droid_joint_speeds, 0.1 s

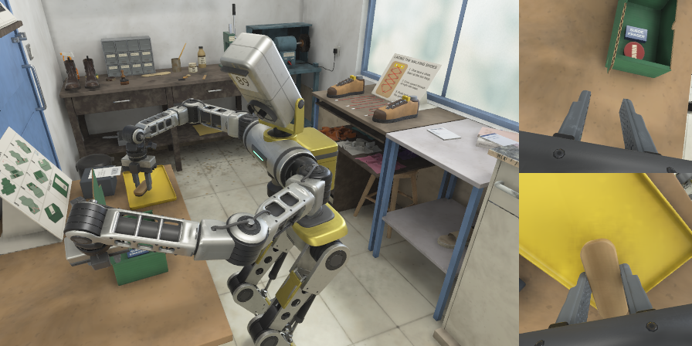R joints 93 63 -94 99 -89 89 -22, 448 -329 879, 0 0 -100, -84 54 0, 35. L joints 93 35 -70 52 -71 97 -68, 574 216 1011, 0 -53 -85, -100 0 0, 36. Torso joints 331. Base. Camera 488 925 1563, -33 -81 -48, -92 39 -1

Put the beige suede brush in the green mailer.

[0.10, -0.32, 0.13, -0.11, 0.11, 0.19, -0.75, 0.77, 0.00, -0.01, 0.00, -0.03, 0.00, 0.00, -0.01, 0.67, 0.000, 0.000, 0.000, 0.00]
